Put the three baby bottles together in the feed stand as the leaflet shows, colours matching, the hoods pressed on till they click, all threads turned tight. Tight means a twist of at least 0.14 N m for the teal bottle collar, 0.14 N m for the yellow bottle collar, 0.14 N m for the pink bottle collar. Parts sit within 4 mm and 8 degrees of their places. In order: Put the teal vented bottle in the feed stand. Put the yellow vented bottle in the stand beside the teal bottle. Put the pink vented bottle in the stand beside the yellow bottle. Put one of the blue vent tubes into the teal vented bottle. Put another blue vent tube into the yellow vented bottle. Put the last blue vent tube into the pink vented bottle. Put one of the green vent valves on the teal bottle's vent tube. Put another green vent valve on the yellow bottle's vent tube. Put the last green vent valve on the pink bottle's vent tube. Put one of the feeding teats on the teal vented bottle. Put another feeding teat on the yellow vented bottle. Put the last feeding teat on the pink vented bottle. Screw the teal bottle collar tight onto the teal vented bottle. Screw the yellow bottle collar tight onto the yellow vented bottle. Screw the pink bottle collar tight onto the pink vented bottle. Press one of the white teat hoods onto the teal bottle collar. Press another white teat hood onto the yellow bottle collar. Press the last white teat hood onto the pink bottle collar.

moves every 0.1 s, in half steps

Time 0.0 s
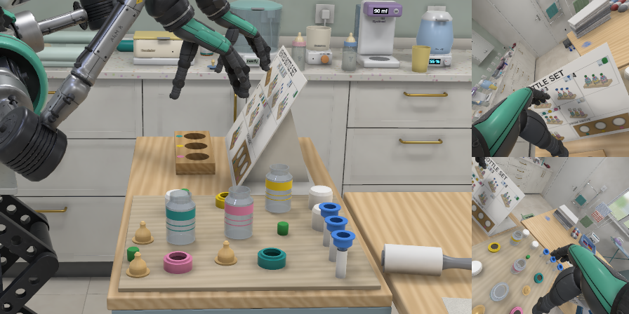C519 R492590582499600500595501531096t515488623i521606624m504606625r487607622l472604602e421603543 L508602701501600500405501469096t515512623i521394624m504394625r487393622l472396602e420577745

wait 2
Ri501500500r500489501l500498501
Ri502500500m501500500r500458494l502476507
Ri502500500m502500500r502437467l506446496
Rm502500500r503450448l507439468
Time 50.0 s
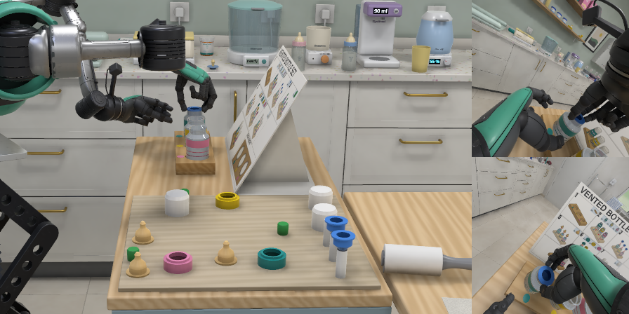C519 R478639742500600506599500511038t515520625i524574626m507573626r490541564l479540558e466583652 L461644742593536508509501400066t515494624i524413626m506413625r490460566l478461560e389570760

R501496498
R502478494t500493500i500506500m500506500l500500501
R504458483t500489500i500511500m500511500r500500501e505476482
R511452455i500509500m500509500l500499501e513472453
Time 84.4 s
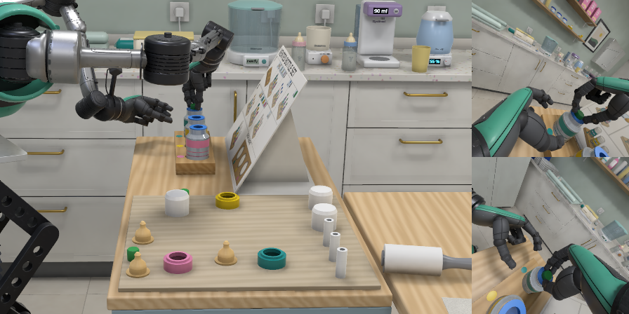C519 R479638743501600501456499590017t514531624i523562625m506562625r490543556l478542551e469588642 L460644742593536508509501400066t515494624i524413626m506413625r490460566l478461560e389570760

Rt500499500i500502500m500502500
Rt500499500i500504500m500503500
Rt500498500i500504500m500503500
R498500499m500501500
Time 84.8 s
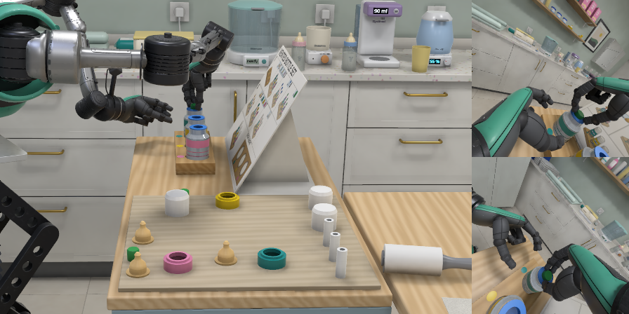C519 R478638743500600501456499590020t514529624i523563625m506565625r490543556l478542551e468588642 L460644742593536508509501400066t515494624i524413626m506413625r490460566l478461560e389570760

R499484497t500493500i500510501m500506500r500499502l500499502
R500464490500498500500t501488500i500518500m500513500r500499504l501498503
R500454461500496500500i500512500m500511500r500497505l501498505
R499460427500492500500i500504500r500499506e507480430
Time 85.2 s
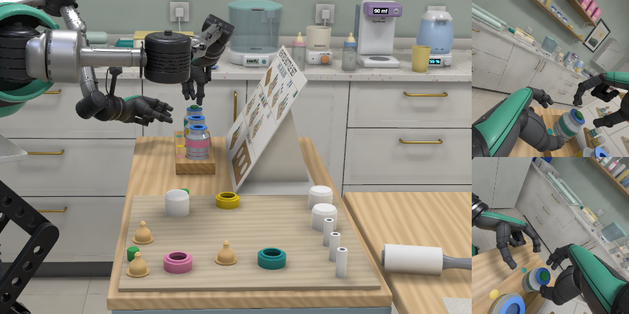C519 R478632740500600501455499589044t515519624i523579625m506576625r490541560l479540554e469586639 L461644742593536508509500400066t515494624i524413626m506413625r490460566l478461560e389570760

R500474401500490500500
R499488391500490500500r500501503l500500502
R499504388499488502500r500500502
R499508391497488501500l500500502
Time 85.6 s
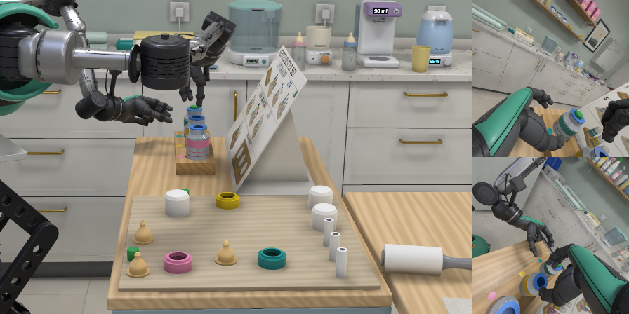C519 R478629718501600502448499586046t515516624i523577625m506577625r490541565l479539558e469585619 L460644742593536508509501400066t515494624i524413626m506413625r490460566l478461560e389570760

R499510391497488501500r500499501l500500502
R499510391499488502500e476498411
R499512391499488502500
R499512391499488502500
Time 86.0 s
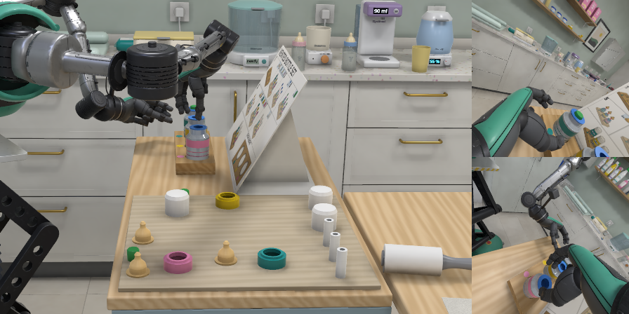C519 R478631696501600502442499581047t515516624i523577625m506577625r490540566l478539559e464585600 L460645742593536508509501400066t515494624i524413626m506413625r490460566l478461560e389570760

R497512390497490501500
R499510391497490501500
R499512391499488502500
R499514391499488502500
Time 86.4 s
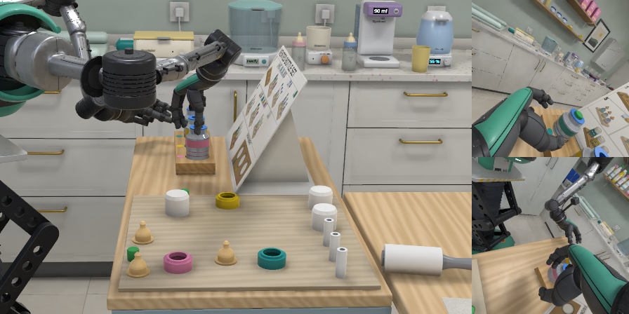C519 R478633673501600501436499577047t515516624i523577625m506577625r490540566l478539559e455585584 L461644742593536508509501400066t515494624i524413626m506413625r490460566l478461560e389570760

R498522392497488501500
R499528395497488501500
R499542402499490502500
R501556413499492502500
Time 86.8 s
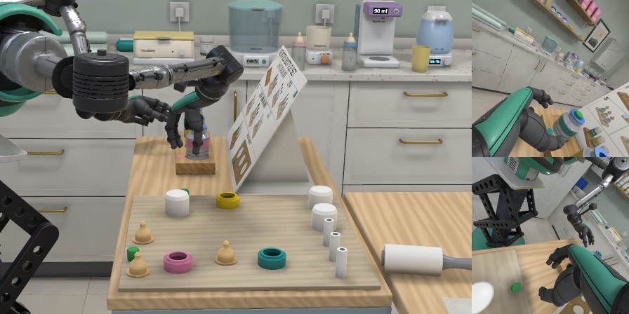C519 R478639652500600501430500571047t515516624i523577625m506577625r490540566l478539559e445584573 L461644742593536508509501400066t515494624i524413626m506413625r490460566l478461560e389570760

R500564440499494502500
R499560466497496501500
R500546486
R501528496
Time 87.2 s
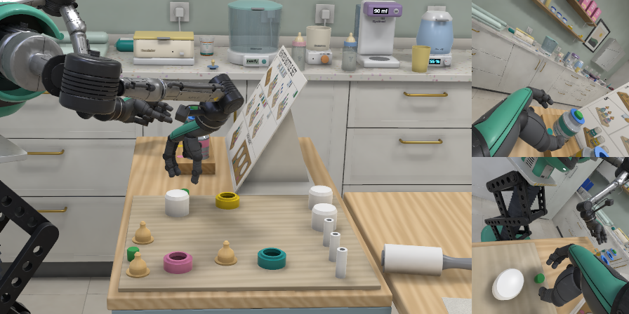C519 R478651643500600500428500569047t515516624i523577625m506577625r490540566l478539559e442584571 L461644742593536508509501400066t515494624i524413626m506413625r490460566l478461560e389570760

R500516500
R499508502
R500504500
R500502500
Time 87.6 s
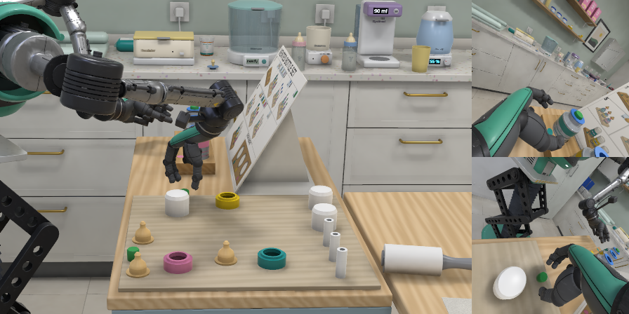C519 R478654643500600500428500569047t515516624i523577625m506577625r490540566l478539559e443584571 L461644742593536509509501400066t515494624i524413626m506413625r490460566l478461560e389570760

hold
hold
R498514503t500502500i500498500m500498500
R497528505t500508500i500492500m500493500
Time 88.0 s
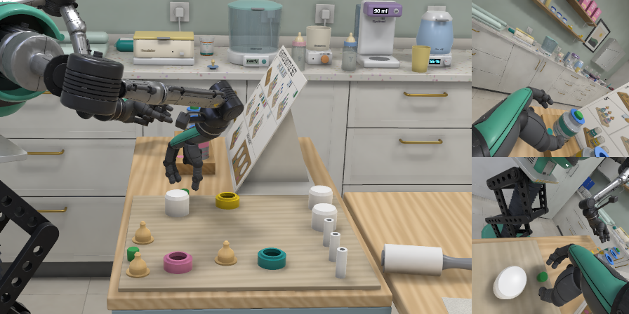C519 R478655643500600500428500569046t515516624i523577625m506577625r490540566l478539559e443585571 L461644742593536508509501400066t515494624i524413626m506413625r490460566l478461560e389570760

R497528505t500512500i500488500m500489500
R499516502t500512500i500488500m500489500
R500506500t500511500i500489500m500489500
Rt500503500i500495500m500496500
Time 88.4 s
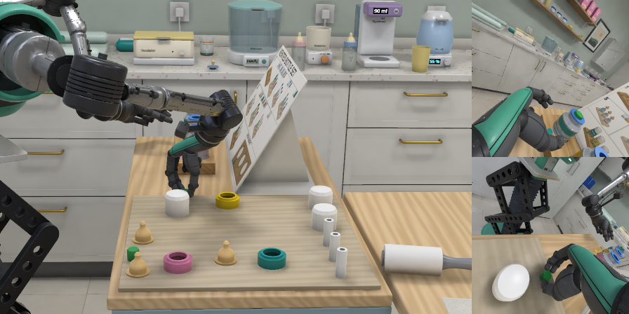C519 R477659643500600500428500569019t515530625i523563626m506564625r490540566l478539559e444585572 L461644742593536508509501400066t515494624i524413626m506413625r490460566l478461560e389570760

Rm500495500
Rt500503499i500498499m500500499
R500496500t501508498i500496499m500498499r500501498l500500498
R500478500t501513496i499495498m500497498r500500497l501500497
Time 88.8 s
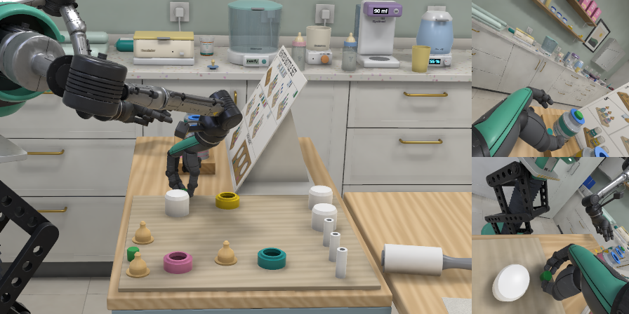C519 R477659643500600500428500569017t515530624i524562625m506562625r490540565l478539559e444585572 L461644742593536508509501400066t515494624i524413626m506413625r490460566l478461560e389570760

R499452504m500496498
R500426517i499493498m500495498r500500497l501501497
R499410533r500500497
R501412556l500500498
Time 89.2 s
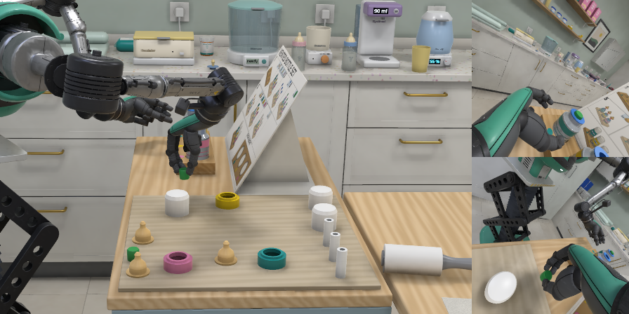C519 R477645647500600500428500569015t515532624i524561625m506562624r491540561l479540555e443584572 L460644742593536509509501400066t515494624i524413626m506413625r490460566l478461560e389570760

R502426576r500500497l500500498
R504444594
R505458603t502510498r499501497l500501498e556500560
R504470609
